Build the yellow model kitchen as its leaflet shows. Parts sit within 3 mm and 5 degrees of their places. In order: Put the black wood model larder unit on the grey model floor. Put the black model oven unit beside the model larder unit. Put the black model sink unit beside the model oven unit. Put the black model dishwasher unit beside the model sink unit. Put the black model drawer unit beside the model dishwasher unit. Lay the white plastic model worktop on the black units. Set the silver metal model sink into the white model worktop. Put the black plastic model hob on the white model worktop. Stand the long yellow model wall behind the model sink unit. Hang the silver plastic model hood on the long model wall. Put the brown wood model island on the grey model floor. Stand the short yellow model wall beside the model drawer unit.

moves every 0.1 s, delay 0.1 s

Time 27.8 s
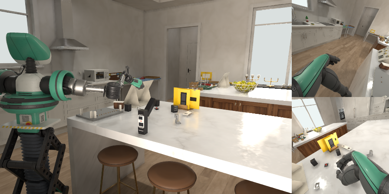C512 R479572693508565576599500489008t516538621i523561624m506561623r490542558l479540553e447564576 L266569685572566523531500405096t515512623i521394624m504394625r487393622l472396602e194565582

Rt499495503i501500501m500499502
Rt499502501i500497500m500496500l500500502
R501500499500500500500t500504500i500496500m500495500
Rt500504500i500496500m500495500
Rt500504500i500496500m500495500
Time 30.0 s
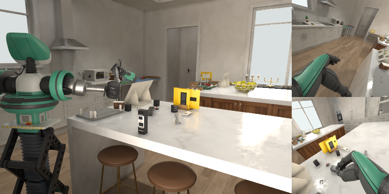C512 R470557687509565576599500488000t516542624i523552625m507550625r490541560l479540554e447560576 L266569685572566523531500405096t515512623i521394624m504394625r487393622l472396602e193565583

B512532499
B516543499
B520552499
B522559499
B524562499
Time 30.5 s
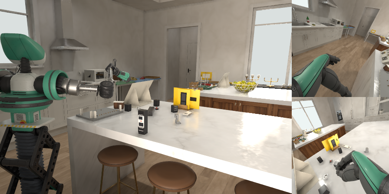C512 R451557696509565576599500488000t516542624i523552625m507550625r490541560l479540554e425560586 L248569695572566523531500405096t515512623i521394624m504394625r487393622l472396602e172565594

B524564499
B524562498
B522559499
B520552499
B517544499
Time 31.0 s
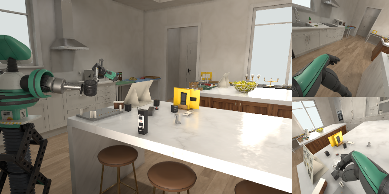C512 R421557711510565575599500487000t516542624i523552625m507550625r490541560l479540554e396561601 L217569711572565523530500405096t515512623i521394624m504394625r487393622l472396602e143565609

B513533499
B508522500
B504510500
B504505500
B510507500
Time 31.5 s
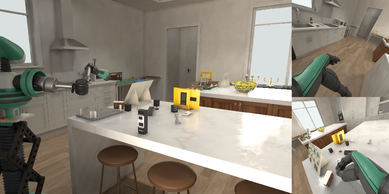C512 R409557717510565575599500487000t516542624i523552625m507550625r490541560l479540554e386561606 L206569717572565523530500405096t515512623i521394624m504394625r487393622l472396602e133565615

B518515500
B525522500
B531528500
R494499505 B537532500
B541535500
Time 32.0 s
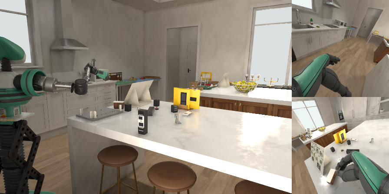C512 R402557729510565575599500487000t516542624i523552625m507550625r490541560l479540554e377561620 L198569729572566523530500405096t515512623i521394624m504394625r487393622l472396602e123565629

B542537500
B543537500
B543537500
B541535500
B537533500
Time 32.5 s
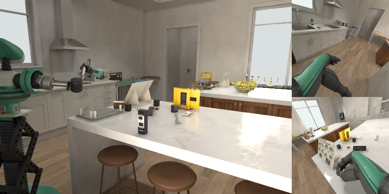C512 R384557755510565575599500487000t516542624i523552625m507550625r490541560l479540554e361561644 L180569755572566523530500405096t515512623i521394624m504394625r487393622l472396602e107565653

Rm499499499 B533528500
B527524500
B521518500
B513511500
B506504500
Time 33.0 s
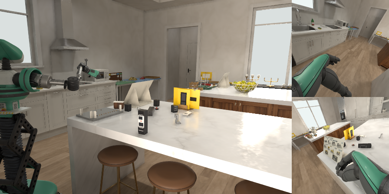C512 R374557770510565575599500487000t515542624i523552625m506550625r490541560l479540554e351561658 L170570770572565522530499405096t515512623i521394624m504394625r487393622l472396602e098565667

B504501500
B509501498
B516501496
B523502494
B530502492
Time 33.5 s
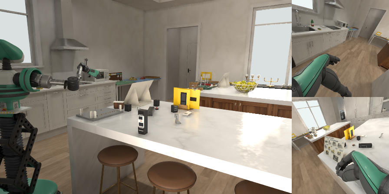C512 R376556771510564576599500486000t515542624i523552625m506550625r490541560l479540554e351560662 L172568772572566523530500404096t515512623i521394624m504394625r487393622l472396602e098565674

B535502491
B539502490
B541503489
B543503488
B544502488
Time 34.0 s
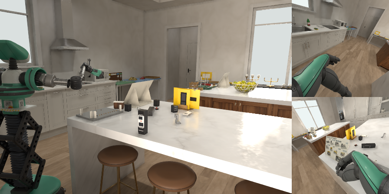C512 R381557787513565575598500482000t515542624i523552625m506550625r490541560l479540554e353561678 L178569797573566519526500403096t515512623i521394624m504394625r487393622l472396602e100565698

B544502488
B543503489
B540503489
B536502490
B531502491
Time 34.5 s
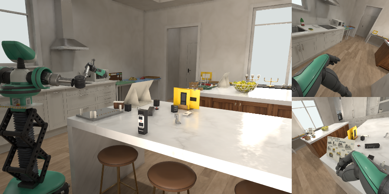C512 R387557802516565574598500479000t515542624i523552625m506550625r490541560l479540554e355561693 L185569818574566517522500403096t515512623i521394624m504394625r487393622l472396602e104565724

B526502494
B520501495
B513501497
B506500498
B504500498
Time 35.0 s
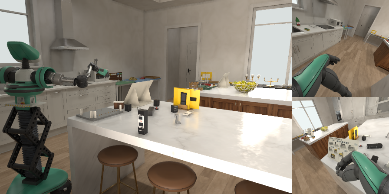C512 R391558809517565574597500477000t515542624i523552625m506550625r490541560l479540554e356561701 L188569830574566515520500402096t515512623i521394624m504394625r487393622l472396602e105565735

B508498496
B515497493
B522496490
B528495488
B533494485
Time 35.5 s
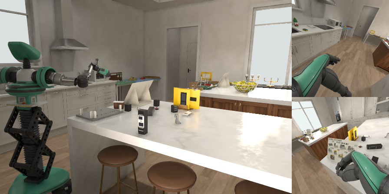C512 R396557810519565574597500475000t515542624i523552625m506550625r490541560l479540554e360561705 L194569836574565514518500402096t515512623i521394624m504394625r487393622l472396602e110565746

B537492483
B540492481
B543491481
B544491480
B545491479
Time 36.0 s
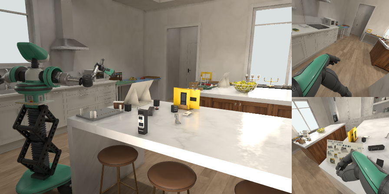C512 R411557818524565572595500469000t515542624i523552625m506550625r490541560l479540554e368561715 L211569856575566509512500401096t515512623i521394624m504394625r487393622l472396602e122565773

B544491479
B543491480
B540492482
B536493484
B531494486
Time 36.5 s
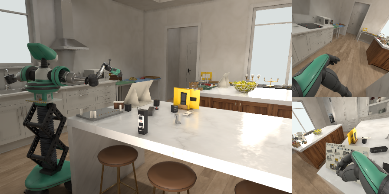C512 R428557826529565570593500462000t515542624i523552625m506550625r490541560l479540554e378561725 L231569878575566504505500400096t515512623i521394624m504394625r487393622l472396602e136565800

B526495488
B520496490
B514497494
B507499497
B504500498
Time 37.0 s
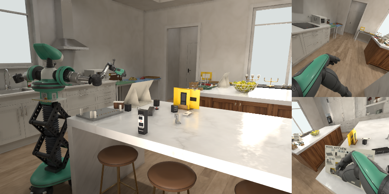C512 R437557830531565569591500459000t515542624i523552625m506550625r490541560l479540554e382561730 L242569888575566501501500400096t515512623i521394624m504394625r487393622l472396602e142565811

B506500496
B513499493
B520498490
B527497487
B532496484
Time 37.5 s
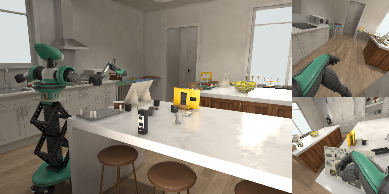C512 R440556830533565569590500457000t515542624i523552625m506550625r490541560l479540554e385561733 L247569893576565500499500400096t515512623i521394624m504394625r487393622l472396602e147565821

B536496482
B540496480
B542496479
B544495477
B545495477
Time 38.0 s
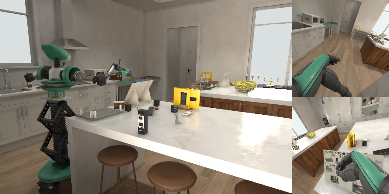C512 R457557835538565566587500450000t515542624i523552625m506550625r490541560l479540554e393561741 L269569913575566494492500400096t515512623i521394624m504394625r487393622l472396602e163565846

B545495477
B543495478
B541495479
B538496481
B533496483
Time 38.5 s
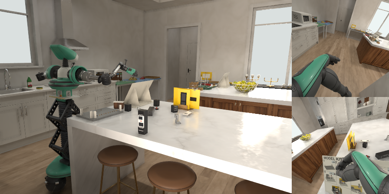C512 R474557838543565563583500444000t515542624i523552625m506550625r490541560l479540554e403561750 L292569930574566488484500401096t515512623i521394624m504394625r487393622l472396602e181565872

B528497485
B523498488
B517499492
B510499495
B505499498
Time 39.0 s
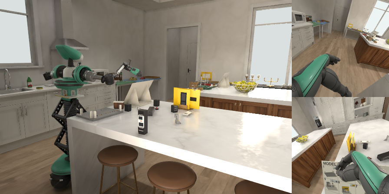C512 R483557840545565561580500441000t515542624i523552625m506550625r490541560l479540554e408561753 L305569938574566485480500402096t515512623i521394624m504394625r487393622l472396602e191565884

B505500497
B509501495
B516502491
B523502488
B530503485
